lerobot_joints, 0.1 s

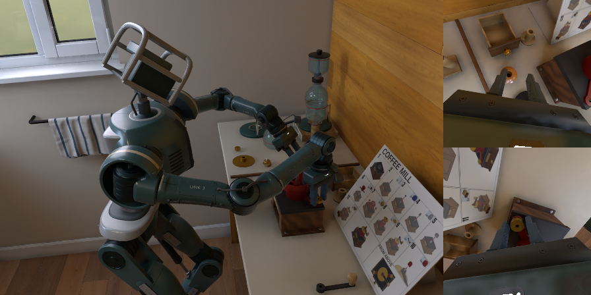R joints 79 -2 -62 51 -117 104 91, 572 -3 121, 0 0 -100, -70 -71 0, 35. L joints 53 67 -56 118 -120 61 29, 511 255 113, 59 -24 -77, -37 -93 1, 40. Torso joints 342. Base. Camera 485 -1078 933, -17 85 -50, 98 17 -6
{"right_j1.pos": 78.8, "right_j2.pos": -1.6, "right_j3.pos": -61.9, "right_j4.pos": 50.8, "right_j5.pos": -117.3, "right_j6.pos": 103.5, "right_j7.pos": 90.6, "right_grip.pos": 32, "left_j1.pos": 53.4, "left_j2.pos": 66.6, "left_j3.pos": -55.7, "left_j4.pos": 117.8, "left_j5.pos": -119.6, "left_j6.pos": 60.6, "left_j7.pos": 28.6, "left_grip.pos": 37, "t1.pos": 342.1, "forward.pos": 0.0, "left.pos": 0.0, "turn_left.pos": 0.0}

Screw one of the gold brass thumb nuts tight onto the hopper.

{"right_j1.pos": 79.8, "right_j2.pos": -0.7, "right_j3.pos": -64.8, "right_j4.pos": 51.5, "right_j5.pos": -114.4, "right_j6.pos": 102.1, "right_j7.pos": 65.0, "right_grip.pos": 32, "left_j1.pos": 53.4, "left_j2.pos": 66.6, "left_j3.pos": -55.7, "left_j4.pos": 117.8, "left_j5.pos": -119.6, "left_j6.pos": 60.6, "left_j7.pos": 28.6, "left_grip.pos": 37, "t1.pos": 342.1, "forward.pos": -0.1, "left.pos": -0.2, "turn_left.pos": 0.0}
